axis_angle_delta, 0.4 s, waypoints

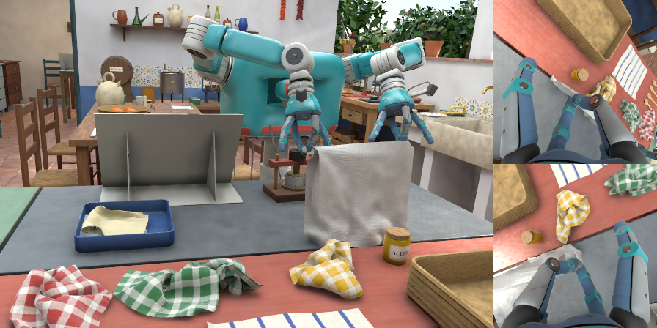R 638 -199 235, 40 -1 -91, -87 -30 -38, 0, tips 0 -2 121, 75 0 122, 0 6 125, -75 0 122. L 663 45 255, 55 -9 -83, 82 -9 56, 0, tips 0 3 122, 75 0 122, 0 -5 127, -82 0 119. Base. Camera 1489 -644 452, -91 32 -26, 32 95 4

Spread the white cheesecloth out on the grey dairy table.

right position: -3.4 0.1 -3.8; rotation: 0.05 0.95 -0.30 5.8; thumb: 0.0 2.4 -2.1; index: 0.1 0.0 0.0; middle: 0.0 -4.2 -4.5; ring: 0.0 0.0 0.0
left position: -3.5 0.5 -4.0; rotation: 0.20 0.98 0.03 6.5; thumb: 0.0 -2.7 -2.4; index: 0.0 0.0 0.0; middle: 0.0 4.8 -4.7; ring: -0.3 0.0 -0.2
